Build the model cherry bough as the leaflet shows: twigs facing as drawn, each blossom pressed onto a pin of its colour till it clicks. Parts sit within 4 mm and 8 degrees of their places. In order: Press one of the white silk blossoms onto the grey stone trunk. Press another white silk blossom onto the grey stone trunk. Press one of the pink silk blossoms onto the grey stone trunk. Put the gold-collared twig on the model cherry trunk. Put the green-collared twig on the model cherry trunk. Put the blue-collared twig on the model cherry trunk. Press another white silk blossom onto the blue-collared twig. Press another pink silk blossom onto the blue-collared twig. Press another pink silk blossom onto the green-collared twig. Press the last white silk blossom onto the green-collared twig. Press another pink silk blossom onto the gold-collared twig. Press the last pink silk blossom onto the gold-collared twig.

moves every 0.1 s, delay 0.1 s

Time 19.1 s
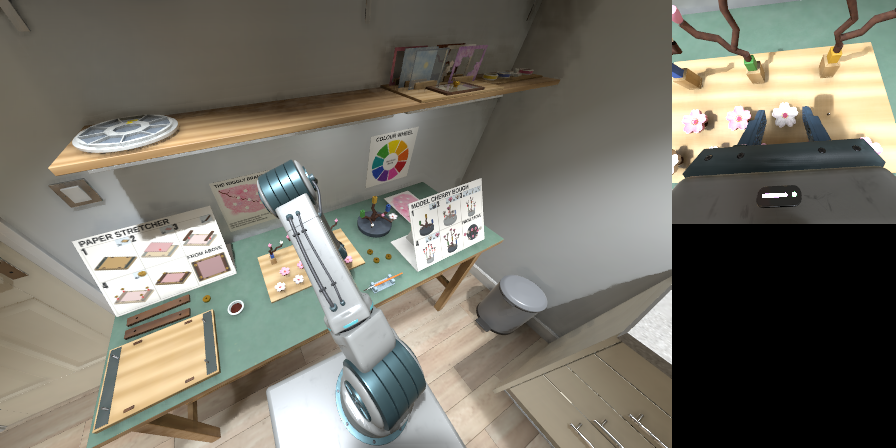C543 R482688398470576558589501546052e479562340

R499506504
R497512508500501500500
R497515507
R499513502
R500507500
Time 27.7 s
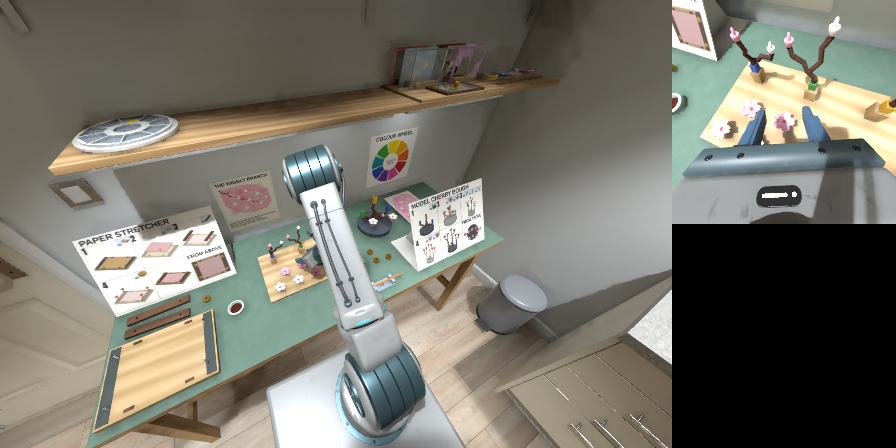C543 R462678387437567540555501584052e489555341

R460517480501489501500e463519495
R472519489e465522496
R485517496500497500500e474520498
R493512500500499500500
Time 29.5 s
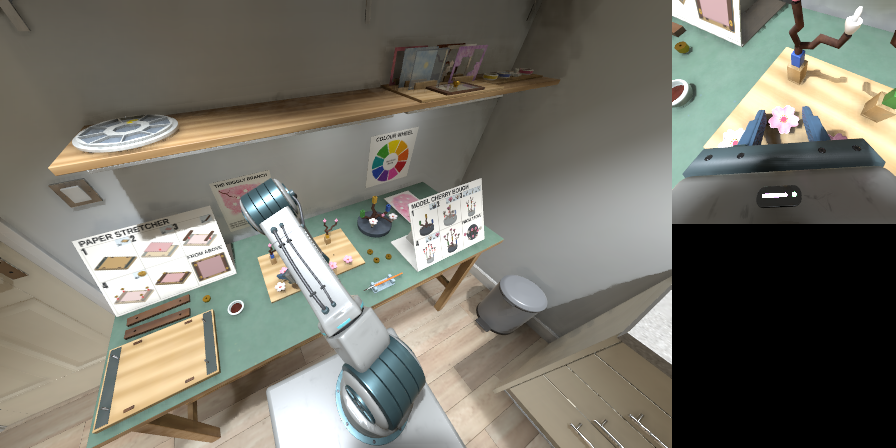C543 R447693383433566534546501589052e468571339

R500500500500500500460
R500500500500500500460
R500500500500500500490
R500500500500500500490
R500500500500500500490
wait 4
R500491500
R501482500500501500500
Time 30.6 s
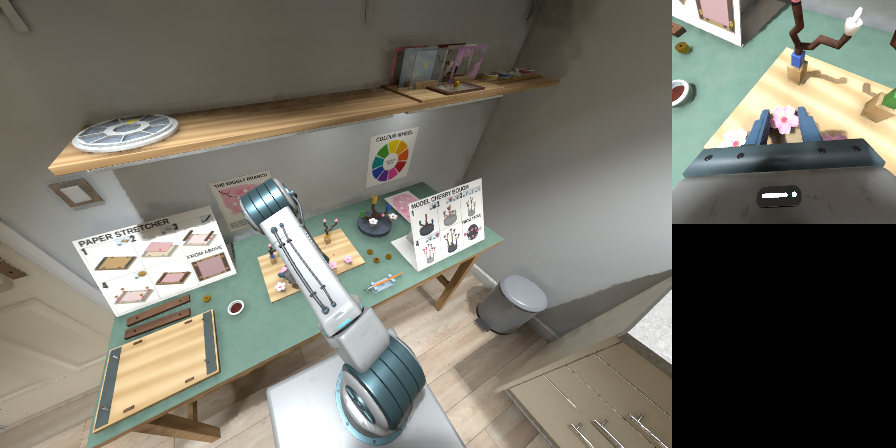C543 R447693383433566534546501589039e468571339

R506472504500504500500
R514469509500508500500
R527471518500513500500
R539478525500517500500
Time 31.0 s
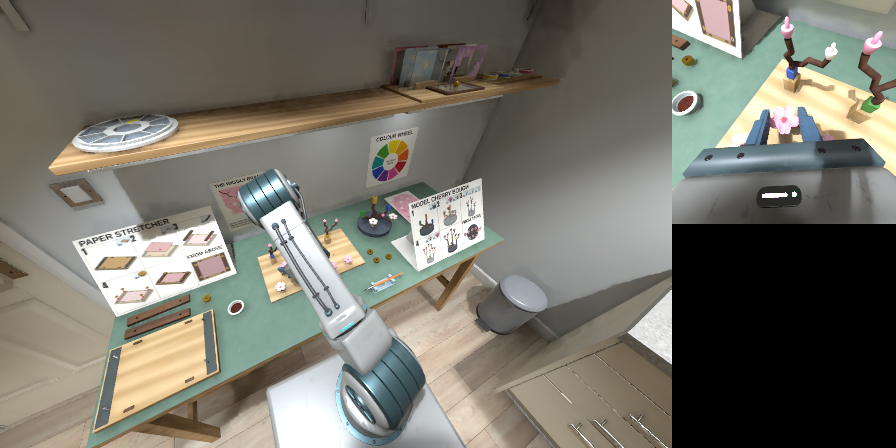C543 R450682385436566539552500585039e473560335

R544485528500519500500
R544489529500520500500
R542491526500520500500
R540491525500521500500
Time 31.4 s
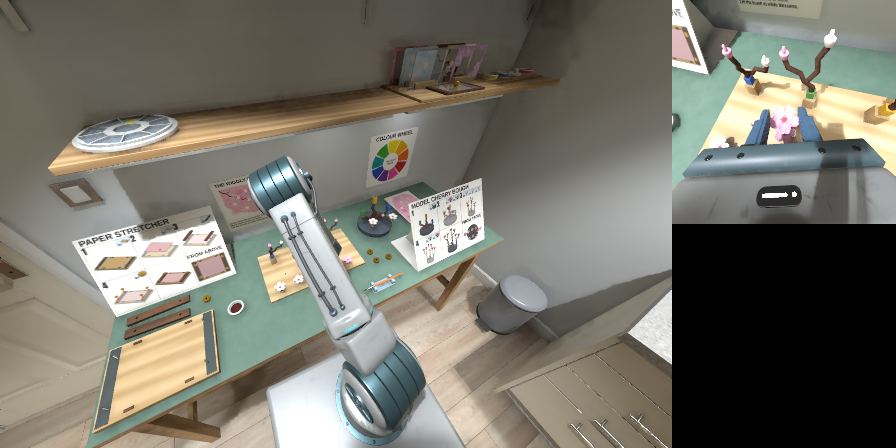C543 R467676396448566554573501569039e479556336

R538491524500521500500
R537492522500520500500
R537492522500520500500
R537492521500521499500
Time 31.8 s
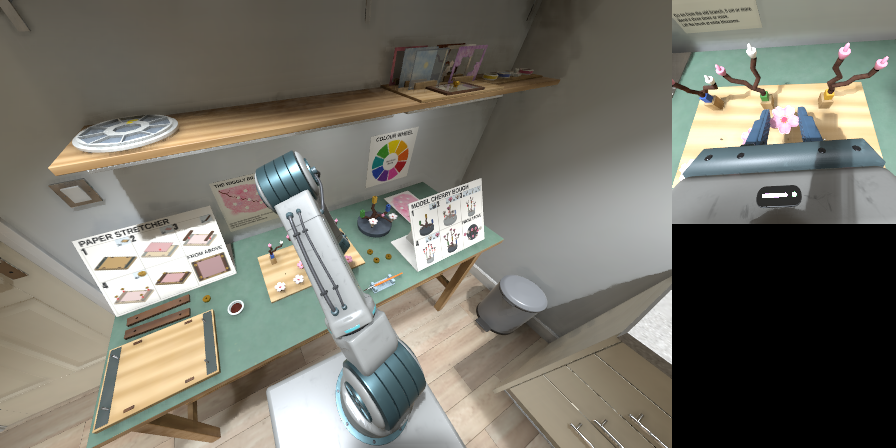C543 R483673406465566566589501545039e482554336

R535492521500521499500
R535492520500520499500
R535493520501520500500
R536493519501520500500e501501502
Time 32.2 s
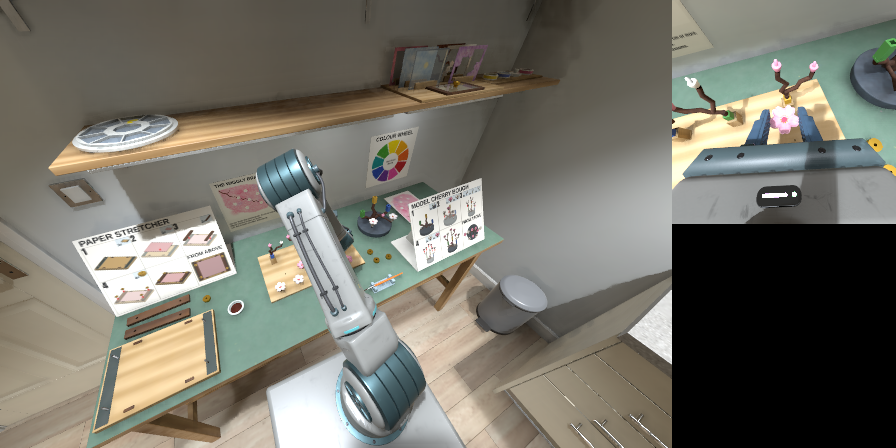C543 R497670414485566573598501519039e482554336

R535492519500521500500
R536492519500521500500
R536492519500520499500
R537492519500520499500
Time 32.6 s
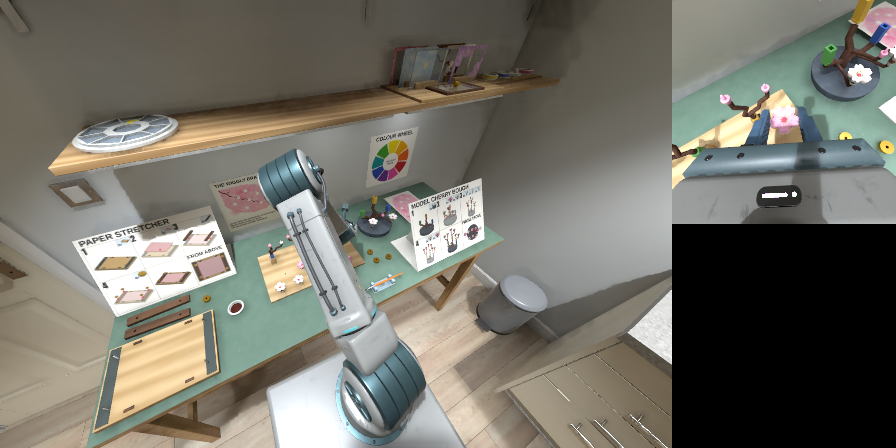C543 R511667422507566575599501490039e481555337

R538491520500520499500
R539491520500520500500
R540491520500521500500
R542491521500521500500
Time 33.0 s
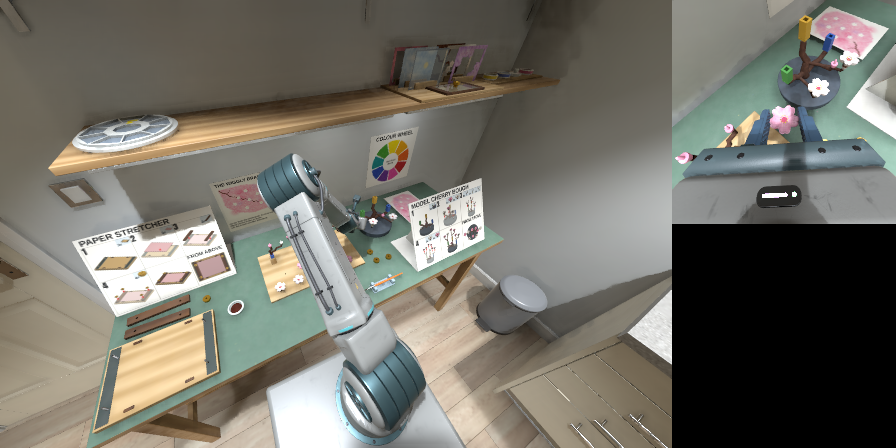C543 R527663430527566570593501463039e481559340

R545490523500520499500
R548489525500520499500
R548492525501518499500
R544496523501515500500
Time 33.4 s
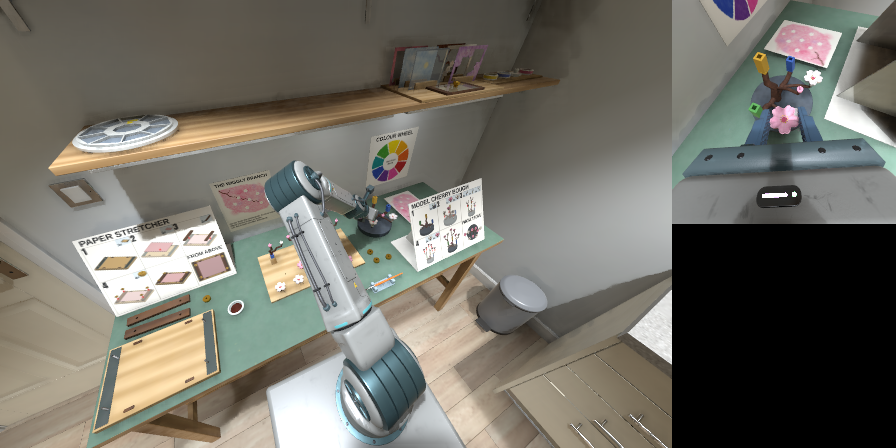C543 R545659440546567559579500438039e483568347

R533502518500509500500
R522507514500504500500
R511508508
R504507504
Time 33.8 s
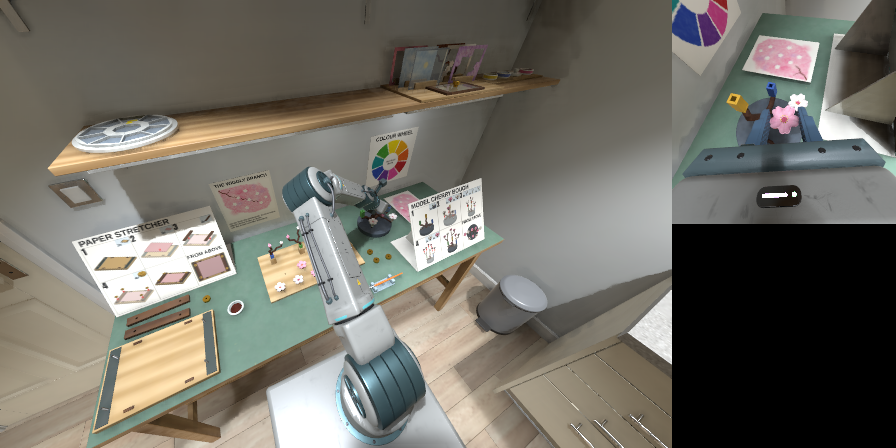C543 R557661447552566553571501430039e489574353

R501503501
R501502501
hold
hold
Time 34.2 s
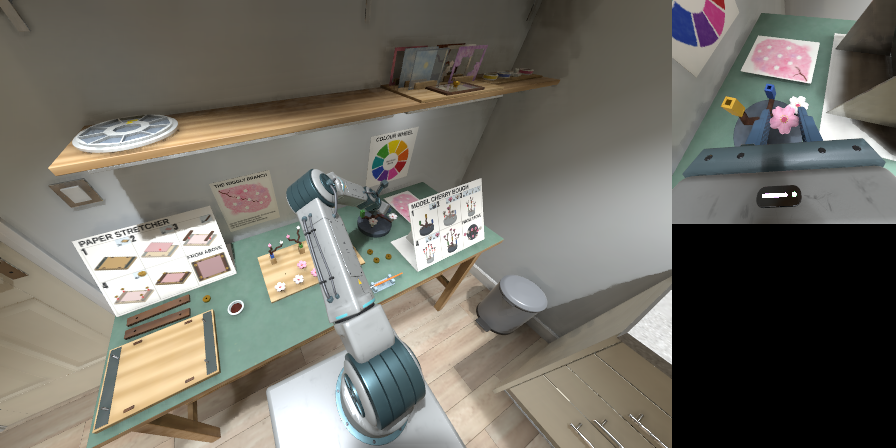C543 R558662447552566554571501430039e490575354

hold
R499500500
R500502500
R500503500
R500504501
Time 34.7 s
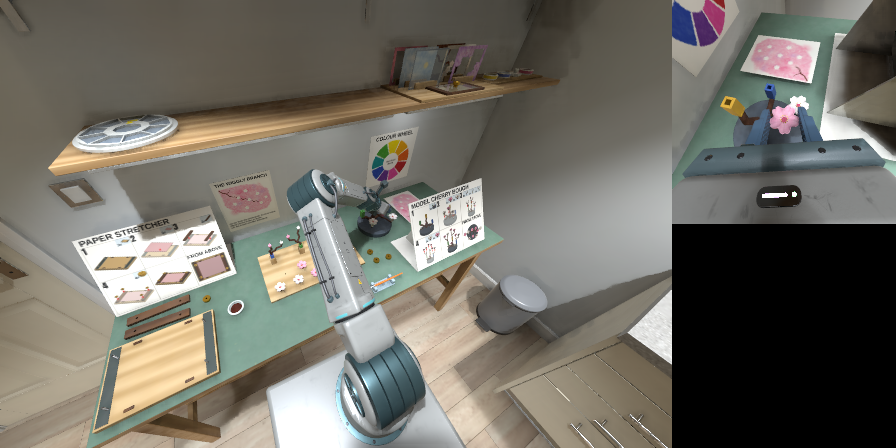C543 R558663447552566554571501430039e489575354

R500505501
R500506501
R500506500
R500505500
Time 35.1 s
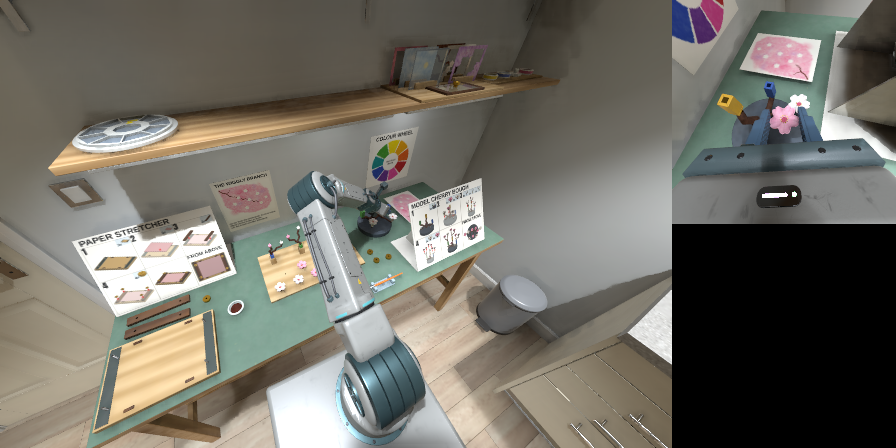C543 R558665448552566554571501430039e489577355

R500506500
R500507500
R501507500
R501505500
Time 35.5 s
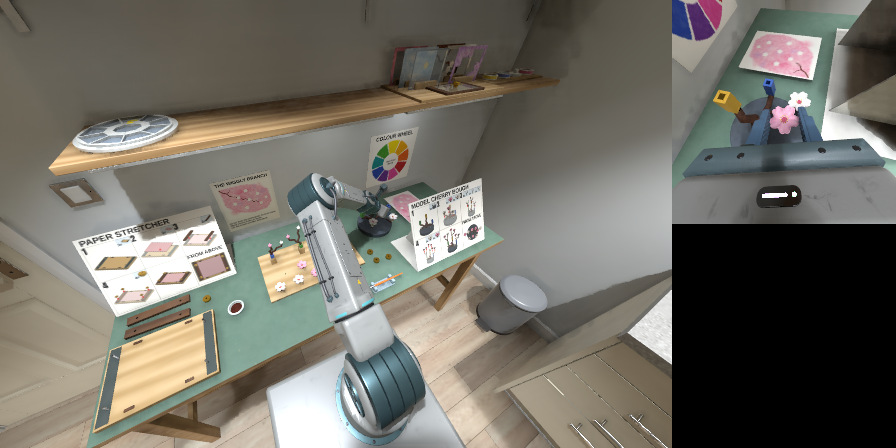C543 R558667448552566554571501430039e489578356

hold
hold
R500501501500500500500
hold
hold
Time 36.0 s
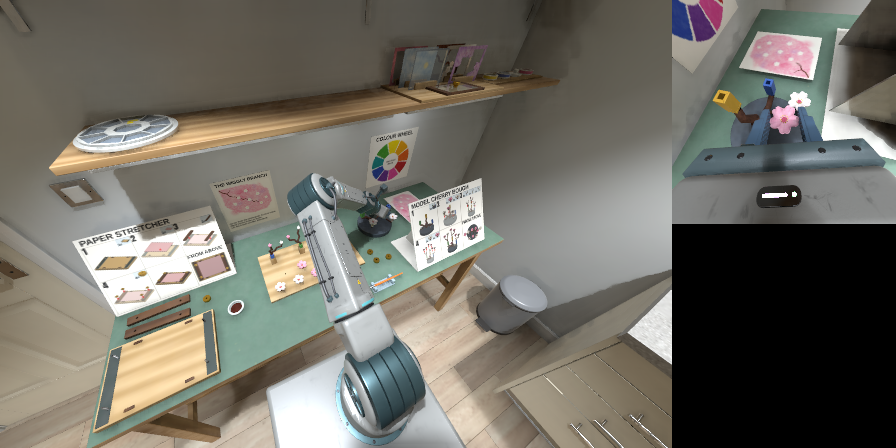C543 R558667448552566554571502430039e489578355

hold
R500500500
hold
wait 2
R500500500500500500514
